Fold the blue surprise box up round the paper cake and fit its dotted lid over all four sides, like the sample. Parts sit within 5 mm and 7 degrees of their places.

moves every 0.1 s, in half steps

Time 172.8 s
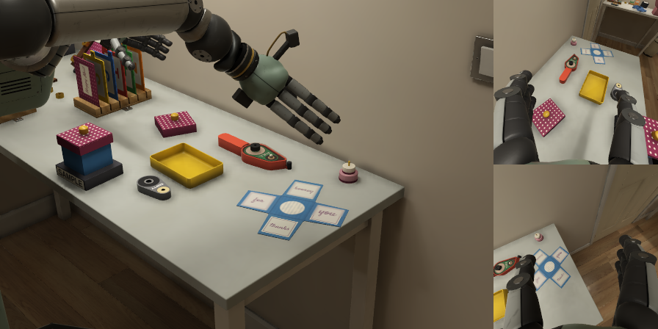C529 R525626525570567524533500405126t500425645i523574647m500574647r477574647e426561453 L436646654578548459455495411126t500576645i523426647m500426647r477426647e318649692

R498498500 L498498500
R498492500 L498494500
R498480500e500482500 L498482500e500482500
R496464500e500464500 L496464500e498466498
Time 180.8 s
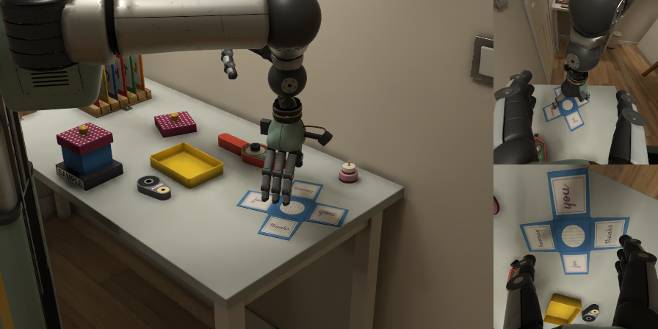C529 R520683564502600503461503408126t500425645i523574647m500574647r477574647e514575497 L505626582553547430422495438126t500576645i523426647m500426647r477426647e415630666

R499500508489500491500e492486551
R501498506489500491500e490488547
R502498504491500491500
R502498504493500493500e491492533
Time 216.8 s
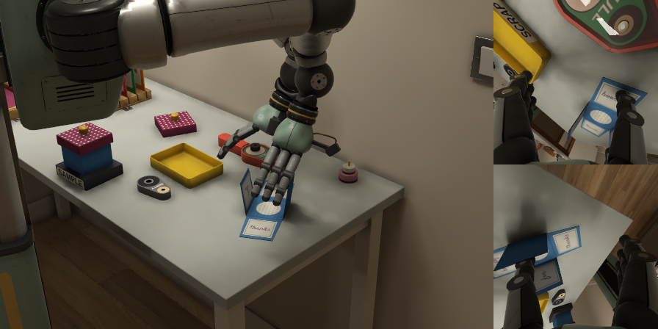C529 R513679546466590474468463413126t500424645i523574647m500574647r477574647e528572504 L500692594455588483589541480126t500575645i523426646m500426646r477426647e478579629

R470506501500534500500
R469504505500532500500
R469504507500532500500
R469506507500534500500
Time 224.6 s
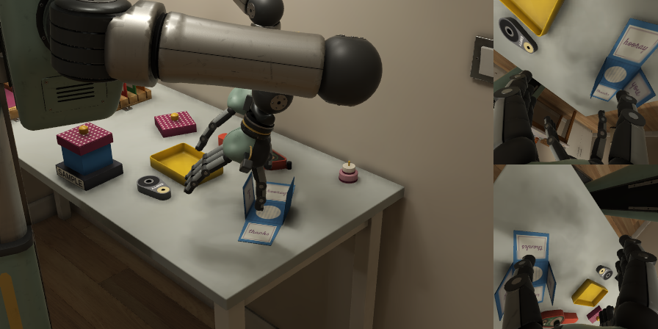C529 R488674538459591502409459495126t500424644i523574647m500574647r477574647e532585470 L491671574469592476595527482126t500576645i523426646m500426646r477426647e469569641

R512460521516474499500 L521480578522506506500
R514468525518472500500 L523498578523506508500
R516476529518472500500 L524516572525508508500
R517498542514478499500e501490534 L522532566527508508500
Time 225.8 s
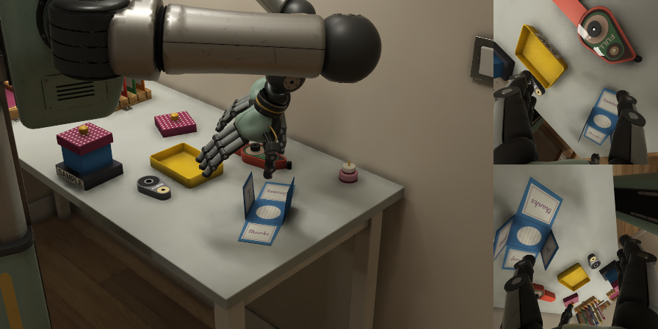C529 R494670551458591507414463464126t500424644i523574647m500574647r477574647e533581478 L500676600460591507590541484126t500576645i523426646m500426646r477426647e478566629

R497524494
R495550488500502500500
R493560483
R495558486500502500500
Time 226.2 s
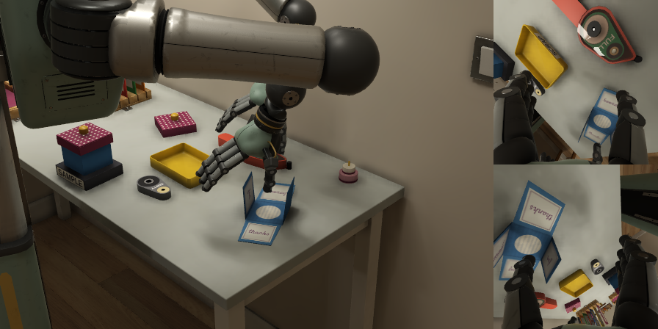C529 R493679549458591507414463465126t500424644i523574647m500574647r477574647e532586477 L500676600460591507590541484126t500576645i523426646m500426646r477426647e478566629

R495558486
R493554487
R493544491500502498500
R492532495 L496504498
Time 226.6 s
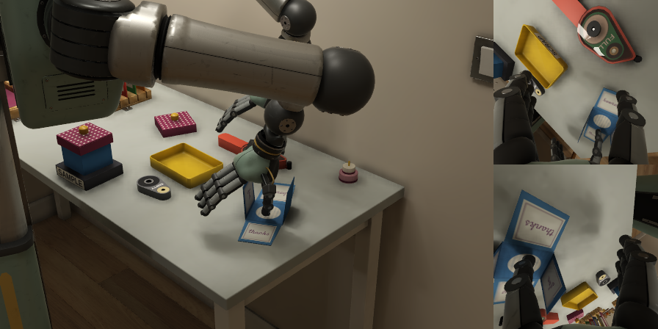C529 R492691547458591507414463466126t500424644i523574647m500574647r477574647e531593476 L500676600460591507590541484126t500576645i523426646m500426646r477426647e478566629

R486524495 L497528492
R482520494t500500501 L497554484500502500500
R486520495 L500566480500504500500
Rt500504502 L502564482
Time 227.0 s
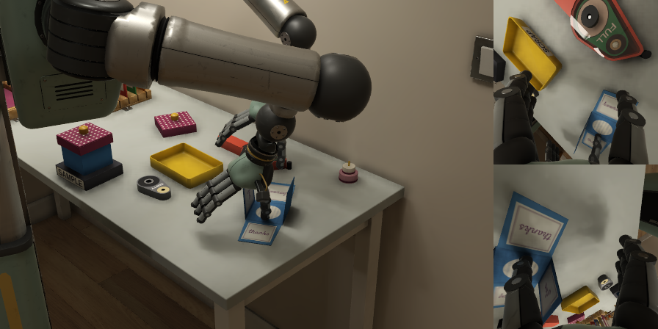C529 R490693546462592509412467466126t500420643i523574647m500574647r477574647e530595475 L499684597460591507590541483126t500576645i523426646m500426646r477426647e480573625

L501544488
Rt500506503 L499526492
R494514497t500506503 L495510488
Rt500506503 L492502481
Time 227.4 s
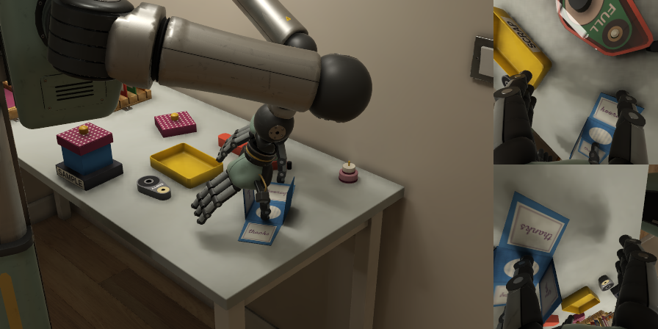C529 R491693546463593509411468466126t500422644i523574647m500574647r477574647e530595475 L499693595461592508590540483126t500576645i523426646m500426646r477426647e482578622

Rt500507503 L491498485
L495494492
Rt500508503 L491486491493500491500
L485476487486496479500
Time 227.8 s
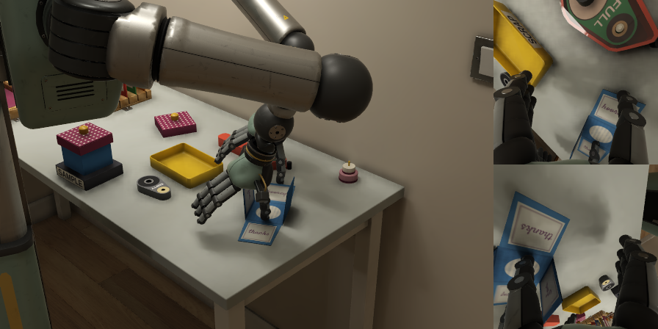C529 R491693546464593510411469466126t500423645i523574647m500574647r477574647e530595475 L498692593464593506592537485126t500577644i523426646m500426646r477426647e480577625

L482472478478494476500
Rt500508503 L481472466474494478500t500498501
Rt500508503 L480474456469496483500e451490562
Re499506514 L480480448467500487500
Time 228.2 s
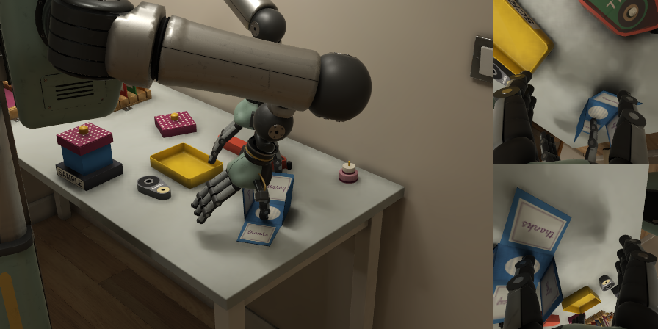C529 R490693547464593509411469466126t500425645i523574647m500574647r477574647e530595475 L495686588481597488598518488126t500577644i523426646m500426646r477426647e468573642

L480486446469502491500
L479490442470502495500t500496502
Rt500504501 L477498438474504502500
Rt500503501 L477504436475504508500t500495502
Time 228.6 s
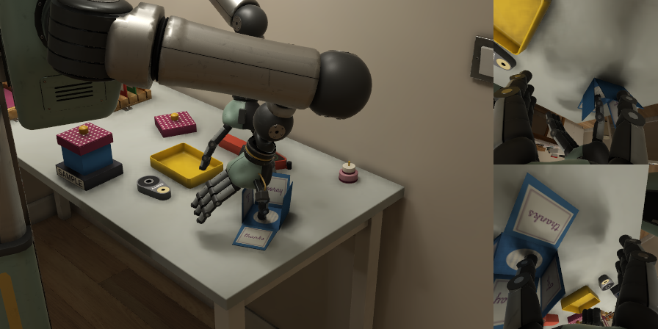C529 R490693547464593510411469466126t500427646i523574647m500574647r477574647e531594475 L491684576486594468598510486126t500576645i523426646m500426646r477426647e461577649

R501508492 L485508443477502508500
R505502490t500502501 L488516453482502504500
R505502492 L487522461490502503500
R501500492t500499500 L489522467
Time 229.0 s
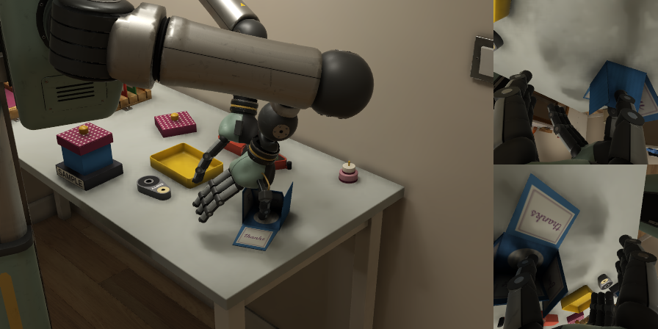C529 R491692546461592509413466465126t500429647i523574647m500574647r477574647e531594475 L488687565481588456598513483126t500573646i523426646m500426646r477426647e462583647

R501484490t500498499 L492516477t500501500
R503464490t500498499 L493512485
R503442490t500497499 L493512489500502502500
R499430488t500496498 L493516489499504506500
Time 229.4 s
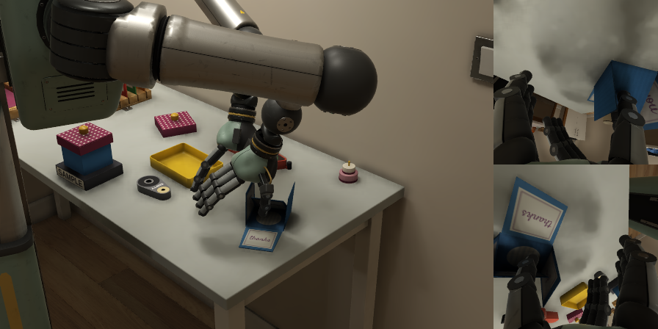C529 R492688544459591507413464467126t500429647i523574647m500574647r477574647e532590472 L487689562482588456598512484126t500577644i523426646m500426646r477426647e463586646

R495424486t500495498 L495518490501506512500
R495424484t500494498 L497518492502510518500
R494438473t500496499 L501514494504510520500t500496501
R491458469498500502500t500499500 L504510498507508517500
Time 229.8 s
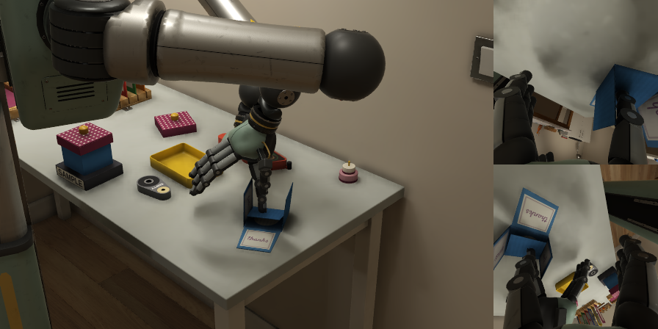C529 R491672541459591508413464467126t500424645i523574647m500574647r477574647e532582466 L487693560473586457596520479126t500576645i523426646m500426646r477426647e469588640

R486492473492512501500t500501500 L502506498
R484524481486524501500e498510496 L498504500502502502500
R483546487482528502500 Lt500501500
R487554493482528502500 Lt500501500
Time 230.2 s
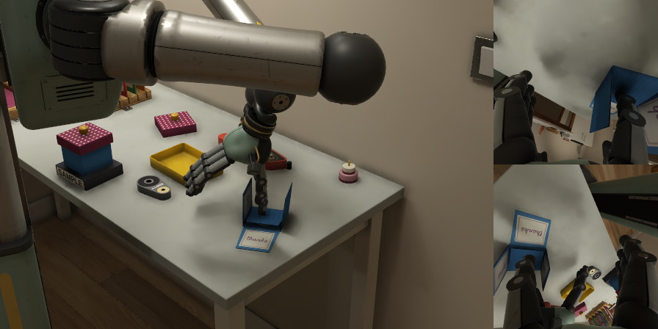C529 R488675535459591505410460483126t500425645i523574647m500574647r477574647e532584464 L487693560468586460594525477126t500574645i523426646m500426646r477426647e471588637

R490566499482526500500 Lt500501500
R494574505484524499500 Lt500501500
R496560506490514499500 Lt500502499
R498540502
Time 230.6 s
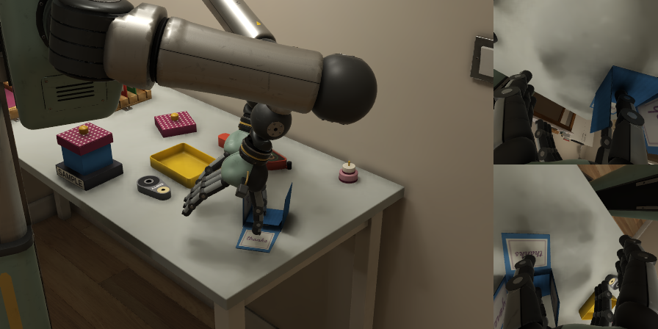C529 R486689535459591501409459503126t500424645i523574647m500574647r477574647e531594470 L487693560468586460594525477126t500574646i523426646m500426646r477426647e471588637

R498520498
R498504498 Lt500503499
R498502498500500500500
Lt500503499
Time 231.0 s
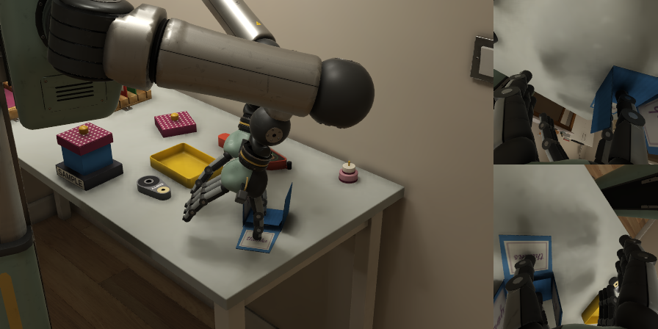C529 R486691535460592501408460503126t500425645i523574647m500574647r477574647e530595470 L487693560468586460594525477126t500575645i523426646m500426646r477426647e471588637

hold
hold
R498502498 L496492476500494496500
R498504498500498502500 L492480455499490490500t500503499
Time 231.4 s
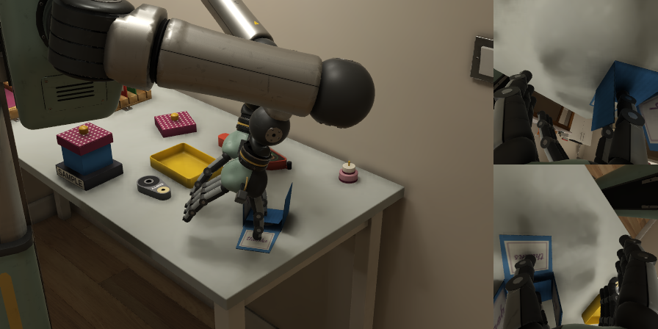C529 R486691535460592501408460503126t500425645i523574647m500574647r477574647e530595470 L487692556471587459595522480126t500576645i523426646m500426646r477426647e470588637

L494470477499494490500t500502499
Rt500499500 L503464516501500492500t500499500
L511460539504512496500
L514456547510522501500
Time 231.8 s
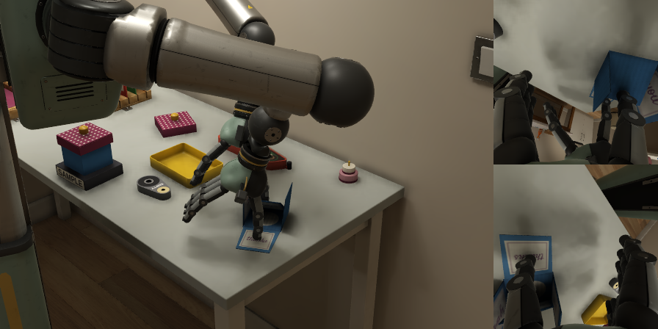C529 R486692535461592501408461503126t500425645i523574647m500574647r477574647e530595471 L488684561474589462595518476126t500576645i523426646m500426646r477426647e468583641

Rt500499500 L510452527512528503500e531438470
L506450503512532503500e540444455
L501470488510532503500e541464447
Rt500498499 L501498486510530503500
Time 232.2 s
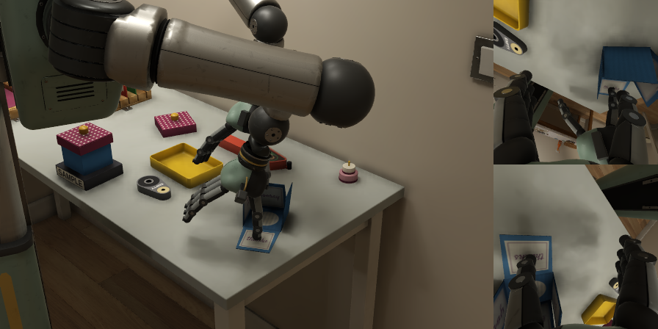C529 R486692535461592501408461503126t500425646i523574647m500574647r477574647e530595471 L489677562465591477587522456126t500576645i523426646m500426646r477426647e475572633

L504516496510526501500
L505522506508522501500
L507526513506520501500
L509526515506520501500
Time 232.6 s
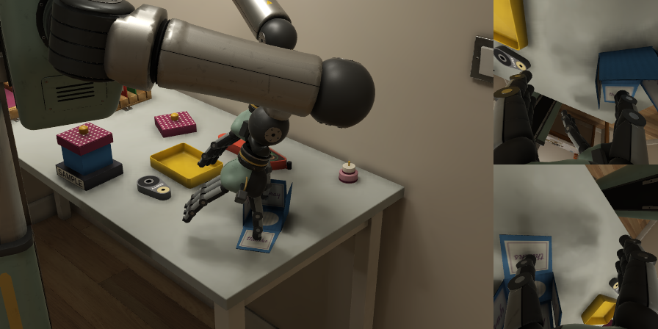C529 R486692535461592501408461503126t500425645i523574647m500574647r477574647e530595471 L491681563462591487579525444126t500576645i523426646m500426646r477426647e481572623

Rt500497499 L510522519508520501500
L510518523510520499500
Rt500497498 L512518525510520499500
L512518525508520501500
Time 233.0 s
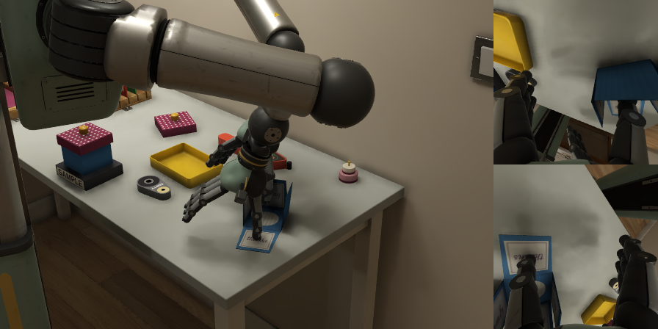C529 R486692535461592501408461503126t500425645i523574647m500574647r477574647e530595471 L494687569460592500568530433126t500576645i523426646m500426646r477426647e485572615

R499504506500512504500 L512516521508518501500
R501504514500526504500 L512516519510520501500
R501502516502530504500 L513514517510520501500
R503502516502530504500 L511516515510518501500
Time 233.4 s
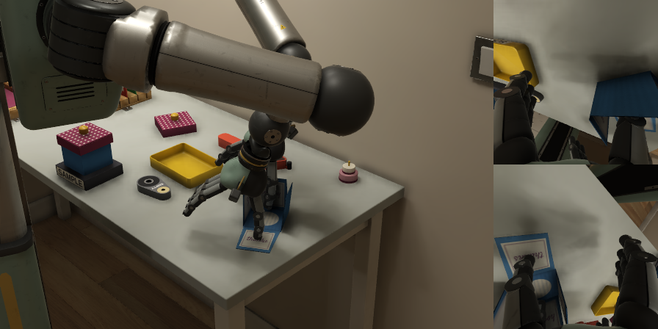C529 R487692538461592508410460519126t500424644i523574647m500574647r477574647e530597468 L497690573460591513558535426126t500576645i523426646m500426646r477426647e488573606

R503502516500530502500 L503520512506510501500
R501502510500528502500 L495524508502504500500
R495498486502518504500e497500466 L491524509e498526504
R490494457t500499500 L487528513502500500500e495538512
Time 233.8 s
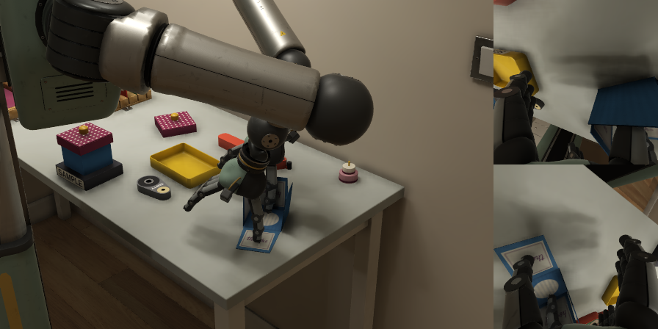C529 R486691537462592514415460533126t500422644i523574647m500574647r477574647e529598463 L497693575463592513555533424126t500577644i523426646m500426646r477426647e488575605

R489492443 L487528513
R490492447t500502501 Lt500498501
R495496467
Lt500496502
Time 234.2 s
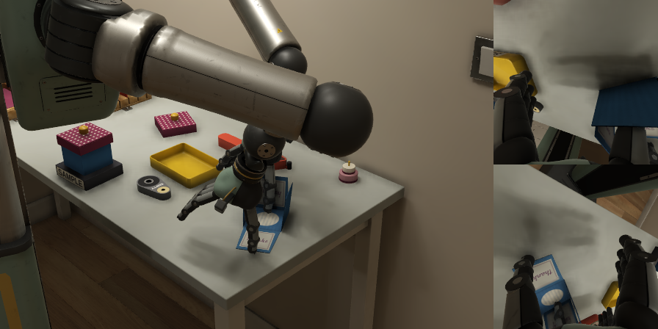C529 R484690528462591515415459533126t500423644i523574647m500574647r477574647e528596452 L496694575465593511556530423126t500578644i523426646m500426646r477426647e487576610

Lt500496502
Lt500496502
hold
Lt500495503
hold
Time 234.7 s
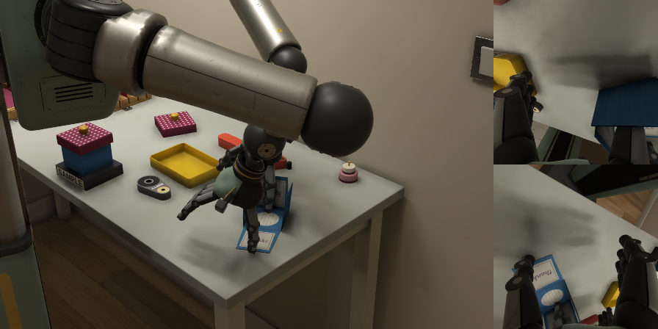C529 R484690528462591515415459533126t500424644i523574647m500574647r477574647e528596452 L497694575465593511556530423126t500577644i523426646m500426646r477426647e487576611

Lt500495503
Lt500495502
hold
R502498502 Lt500494502
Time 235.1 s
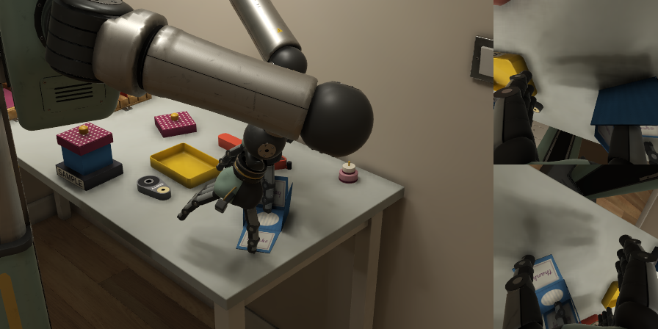C529 R484690528462591515415459533126t500424644i523574647m500574647r477574647e528596452 L497694575465593511556530423126t500577645i523426646m500426646r477426647e487576611

hold
Lt500494502
hold
hold
R496508496498500498500
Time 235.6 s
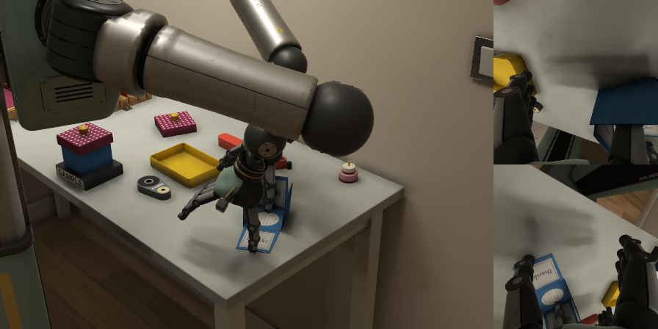C529 R485690529462591515415459533126t500424644i523574647m500574647r477574647e528596452 L497694575465593510556530423126t500576645i523426646m500426646r477426647e487576611

R496516496 Lt500494502
R501512514 L488520503
R507504533 L488520499
R506498529 L488522499t500494502
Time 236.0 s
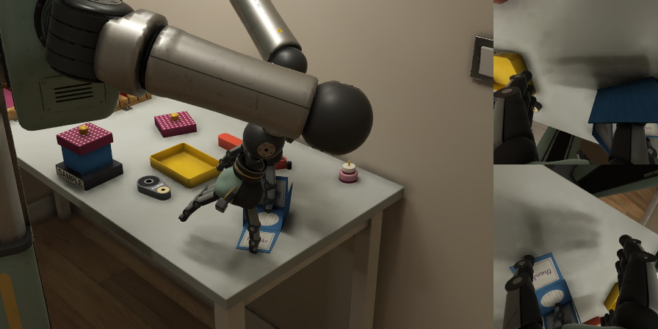C529 R485692531463592513415461535126t500423644i523574647m500574647r477574647e528598456 L497694575466593511557530424126t500575645i523426646m500426646r477426647e487576610

R505492516506500501500t500501501
R503482508520498498500 L486522503
R500470504533496493500t500502501
R500464504539494487500 Lt500497501
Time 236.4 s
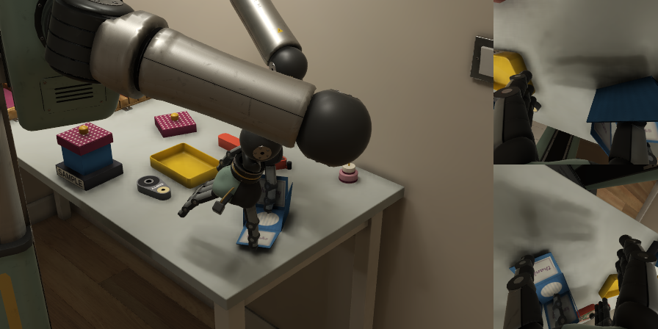C529 R485688530466590526414459531126t500423644i523574647m500574647r477574647e526597447 L497694574466593511558530424126t500574645i523426646m500426646r477426647e487576610

R501466508540496483500
R500470520532500479500t500503501 Lt500498501
R501474534526504476500
R505482555516506473500 L487522509t500498501
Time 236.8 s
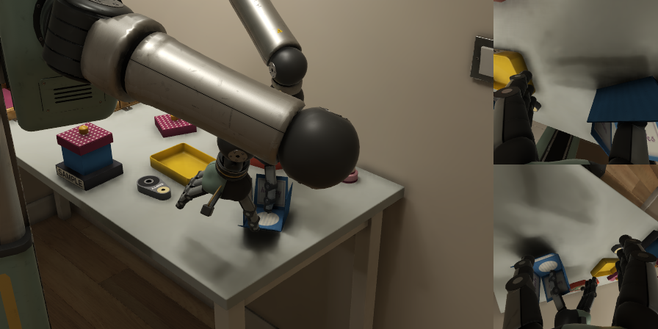C529 R484682533484588544409469528126t500424644i523574647m500574647r477574647e520597434 L497694574466593511558530424126t500575645i523426646m500426646r477426647e487576610

R510490569508510473500e521516558 L489520511t500498502
R512500577504512474500t500504502e527522587 Lt500498502
R510506577502514478500e526524599
R508510569501508488500t500506503
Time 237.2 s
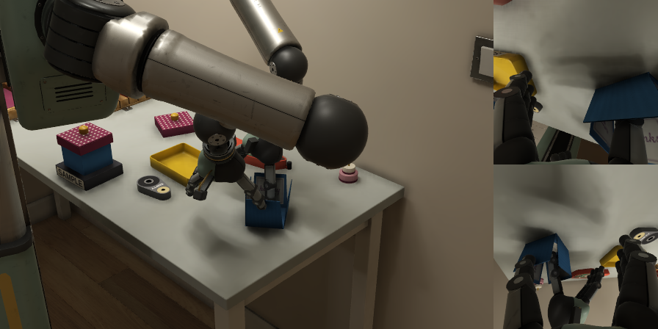C529 R488682549506589545408487538126t500425645i523574647m500574647r477574647e526601453 L497694576465593511557530423126t500578644i523426646m500426646r477426647e487576610

R509506557 L490518503
R510510549502500498500 L494512501t500494502
R510516545504500498500 L498506502
R508522543t500500499 L498506502t500494502
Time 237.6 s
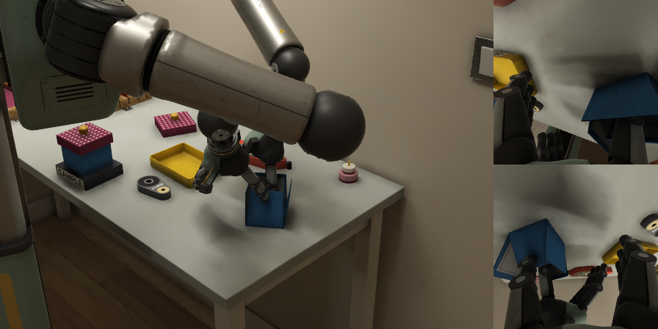C529 R491685559508588546409488539126t500427646i523574647m500574647r477574647e527604464 L497694575464592512556532424126t500576645i523426646m500426646r477426647e487576609

R507524537 L496504504
R504518524t500498499 L497490508t500495502
R501512514 L501468510
R501512510502498502500t500499500 L503446510
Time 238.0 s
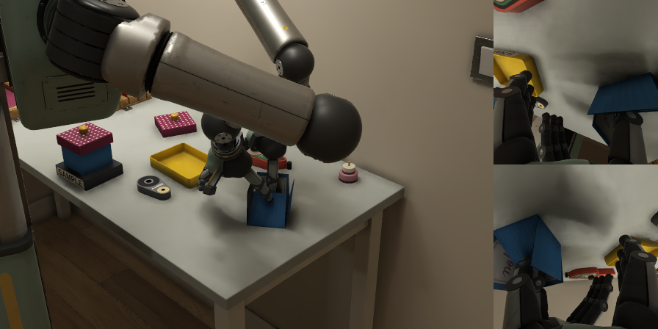C529 R492689564509588546409488539126t500424645i523574647m500574647r477574647e526607468 L498690577462591515556535425126t500571647i523426646m500426646r477426647e488574608

R499512508504496504500 L501434510t500501500
R499514506505494510500 L503426514t500503499
R502514502507492515500 L502426518t500504498
R504512500505492514500 L504440524t500504498
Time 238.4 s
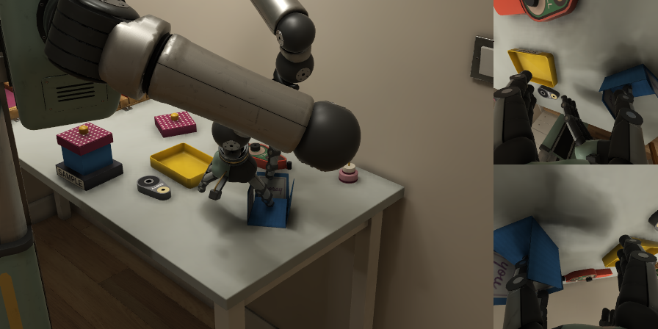C529 R493692565500587550408480534126t500424645i523574647m500574647r477574647e525608465 L500674581461591516555537425126t500573646i523426646m500426646r477426647e486563611

R504510500503492514500 L504456526
R500506500503494510500 L502478518
L499494508
hold
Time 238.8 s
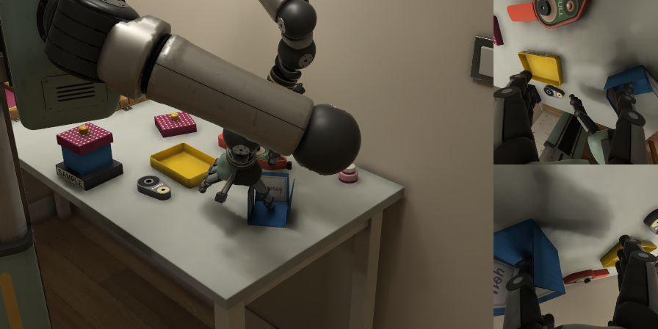C529 R493693565493586551408474531126t500424645i523574647m500574647r477574647e525608462 L500670584461591516555537425126t500575645i523426646m500426646r477426647e484559614

R498502500
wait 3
L496500502
hold
hold
Rt500502501 L498500500
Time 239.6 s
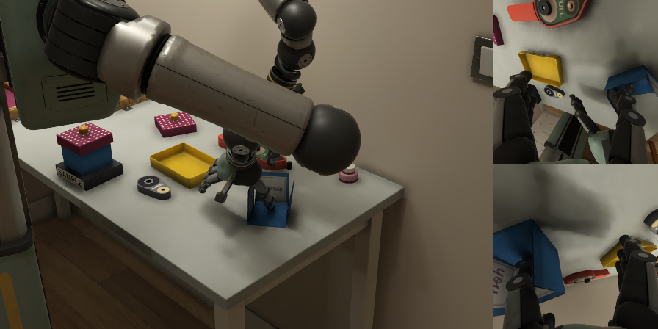C529 R493693565493586551408475531126t500424645i523574647m500574647r477574647e525608462 L500670584461591516555537425126t500575645i523426646m500426646r477426647e484559614

hold
R496498502498502498500
R496488506495506492500e508490527
R494480503495508488500 L494510497500494500500
R490480495495508486500t500499500 L485530491500486500500
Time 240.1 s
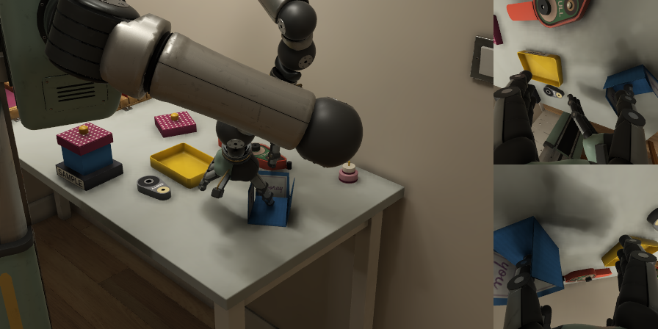C529 R493691566500587549408481535126t500425645i523574647m500574647r477574647e526607466 L500671584460591515556537426126t500575645i523426646m500426646r477426647e484560614

R491482487497506488500 L483552485500486500500
R493482485499504492500 L488570481500492498500
R495484486 L492576477
R495486486498500502500 L494570477
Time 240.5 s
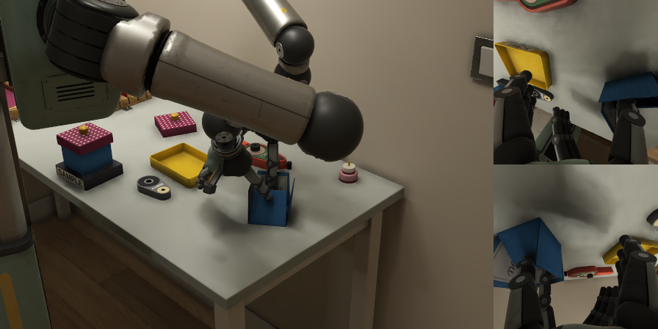C529 R492687563507588547408487538126t500424645i523574647m500574647r477574647e527606467 L497685580460591513561537430126t500575645i523426646m500426646r477426647e486571612

R497486484496492506500 L496556482500500500500
R498482482495482508500 L497538492
R500480478497476508500 L498522498
R500482478497474508500
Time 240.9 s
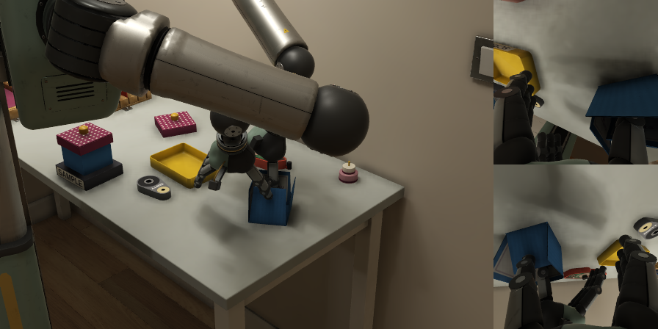C529 R491683558498589545405483528126t500424645i523574647m500574647r477574647e528601462 L497693577461591512562535430126t500573646i523426646m500426646r477426647e487577610

R505474488495476512500 Lt500503499
R508456503491480513500 Lt500504499
R509460515489486515500
R506488521489492515500e509480539 Lt500506498
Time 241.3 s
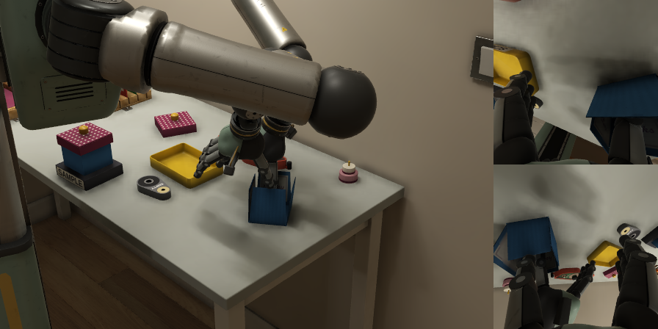C529 R492677558484590541404477515126t500424645i523574647m500574647r477574647e530594463 L497693577462592510562534429126t500572646i523426646m500426646r477426647e486577611

R505512514491496515500e503494530 Lt500506497
R502522500489500513500 Lt500507497
R500518480489504511500 Lt500507496
R496510457489504511500
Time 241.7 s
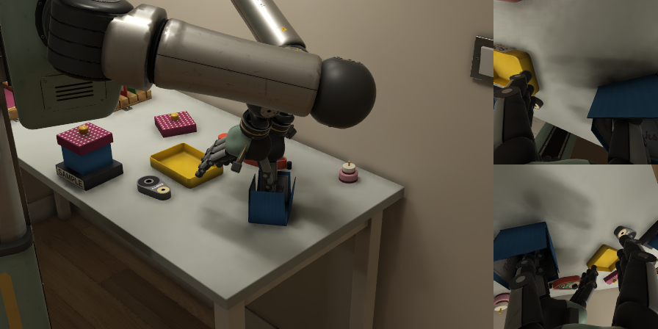C529 R493679558473591532407467517126t500424645i523574647m500574647r477574647e531594467 L497693578462592510562534429126t500573646i523426646m500426646r477426647e486577611

R496488457493504507500 L498494500t500507496
R496460480500504496500 L498466504t500508496
R491442483505504486500 L499432510t500502499
R483440462510502481500 L498408518t500498501
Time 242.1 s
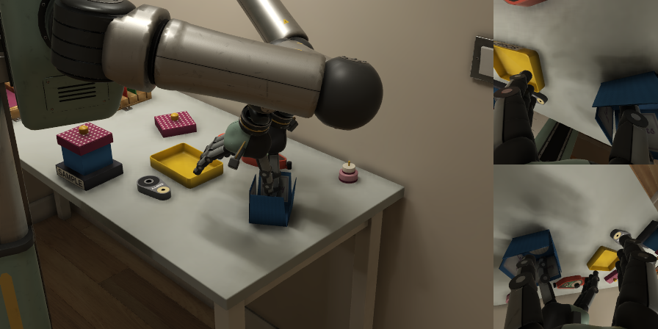C529 R492674552474591531408467520126t500424645i523574647m500574647r477574647e531590461 L498688578460591512562536430126t500579643i523426646m500426646r477426647e486572612

R483454458509500483500 L498400524e486424523
R490478479 L500400526t500497502e483414517
R496496496 L502422522e486428505
L501464514e494464496
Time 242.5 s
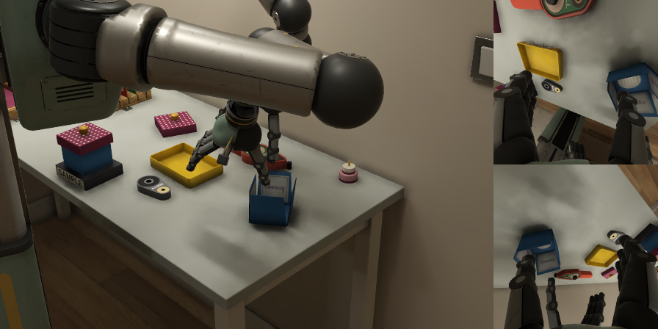C529 R490667546482592536405474519126t500424645i523574647m500574647r477574647e530587454 L498666584460591513562537430126t500577645i523426646m500426646r477426647e482555616

R500500502
hold
hold
hold
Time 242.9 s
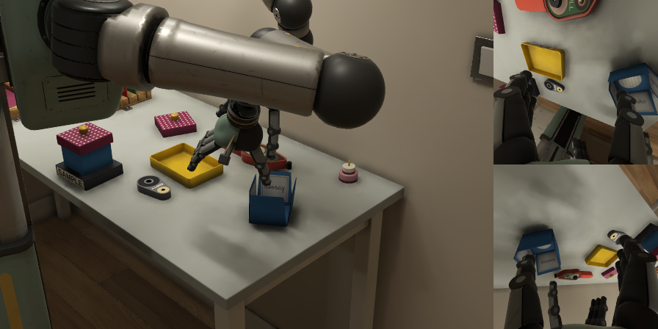C529 R490667546482592536405474519126t500424645i523574647m500574647r477574647e530587454 L498665585460591513561537430126t500576645i523426646m500426646r477426647e482554616

hold
hold
hold
R496500500
hold
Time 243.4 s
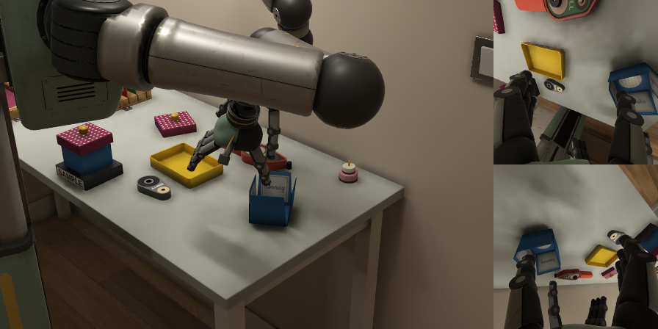C529 R490667546482592536405474519126t500424645i523574647m500574647r477574647e530587454 L498665584460591513561537430126t500576645i523426646m500426646r477426647e482554616

hold
hold
R514498497502492498500t500504500i500497500m500497500r500496500 L514502503501492494500t500496500i500504500m500504500r500503500
R533496493504484494500t500507500i500493500m500493500r500493500 L532506505503484490500t500493500i500508500m500508500r500507500
